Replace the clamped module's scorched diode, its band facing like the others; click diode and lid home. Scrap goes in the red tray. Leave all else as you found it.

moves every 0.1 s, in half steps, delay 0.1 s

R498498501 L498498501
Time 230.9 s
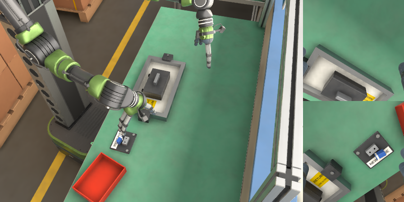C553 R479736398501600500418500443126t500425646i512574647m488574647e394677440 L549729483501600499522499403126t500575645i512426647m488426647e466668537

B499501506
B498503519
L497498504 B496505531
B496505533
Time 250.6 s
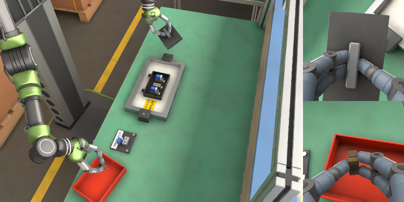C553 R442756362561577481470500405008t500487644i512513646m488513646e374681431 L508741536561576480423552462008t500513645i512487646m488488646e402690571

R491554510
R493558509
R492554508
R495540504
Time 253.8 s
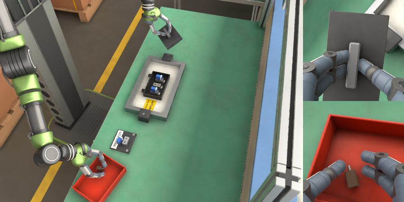C553 R441769363561577481470500405021t500480645i512519647m488519647e377677424 L508741536561576480423552462008t500513645i512487646m488488646e402690571

R500460506470500527500
R501454508465500532500
R504454509464502532500
R505458511465500532500
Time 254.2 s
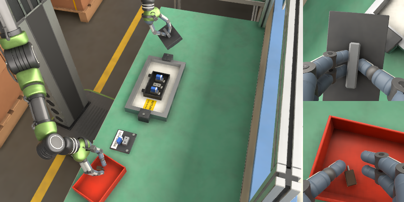C553 R441764364551581470472483406021t500480645i512519647m488519647e375683436 L508741536561576480423552462008t500513645i512487646m488488646e402690571

R507462517468494528500
R508468520474484526500
R510476530481472523500
R515480535488464522500
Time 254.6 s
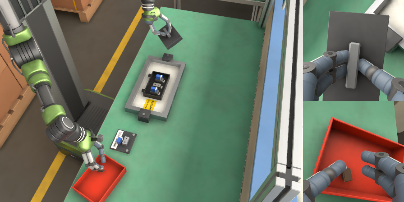C553 R442758366538582457479462410021t500480645i512519647m488519647e374686446 L508741536561576480423552462008t500513645i512487646m488488646e402690570

R516486543491460521500
R518488544494458522500
R517490547494456522500
R519490546494456522500
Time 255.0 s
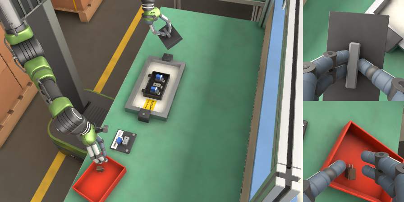C553 R445756372537584459504455411021t500480645i512519647m488519647e375687448 L508741536561576480423552462008t500513645i512487646m488488646e402690570

R520492548493456520500
R520492548493458520500
R519494546493458520500
R519496546494458522500
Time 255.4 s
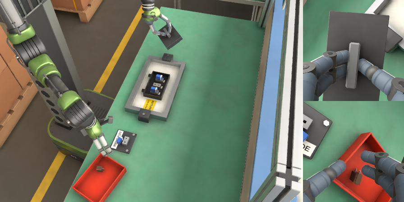C553 R448755379536586465531454417021t500480645i512519647m488519647e377686449 L508741536561576480423552462008t500513645i512487646m488488646e402690571

R518500544497456523500
R518504544500458522500
R518508542505458522500
R517512541507458523500
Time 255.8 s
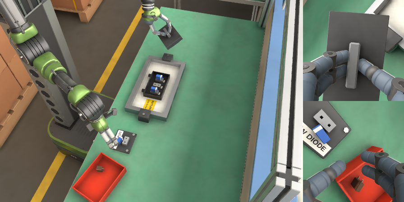C553 R451755387533590471556457429021t500480645i512519647m488519647e381686449 L508741536561576480423552462008t500513645i512487646m488488646e402690571

R516516539510458524500
R515518537510460524500
R515520535510462524500
R514518533509466522500
